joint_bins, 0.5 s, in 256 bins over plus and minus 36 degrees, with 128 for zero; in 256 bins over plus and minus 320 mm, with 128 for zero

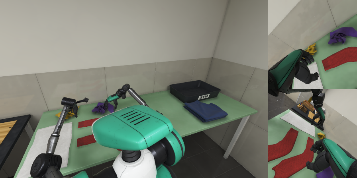R joints 77 40 -28 90 82 -89 -22, 601 -178 177, 7 11 -99, 53 84 13, 41, tips 15 19 125, 21 75 126, 4 75 125, -12 76 121, -28 77 109. L joints 90 17 -46 76 40 -84 27, 707 64 179, 12 -3 -99, -97 21 -12, 41, tips 15 -19 124, 21 -75 125, 4 -75 125, -13 -76 121, -28 -77 109. Torso joints 143. Base. Camera -164 196 774, 70 -56 -45, -62 -78 1

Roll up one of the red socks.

131 114 120 90 150 104 49 110 128 128 128 128 128 128 128 128 128 128 128 128 128 128 128 132 100 119 79 125 151 112 109 128 128 128 128 128 128 128 128 128 128 128 128 128 128 128 128 128 128 128
